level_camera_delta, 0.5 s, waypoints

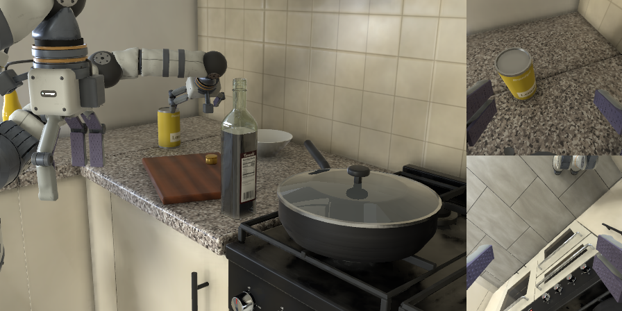R -206 232 660, 0 100 0, 10 0 100, 120. L -112 311 1557, -28 60 75, 94 1 34, 120. Camera 449, 0 28 96, 100 -1 0

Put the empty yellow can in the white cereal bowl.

R500500500500500500500 L432531540501492498500
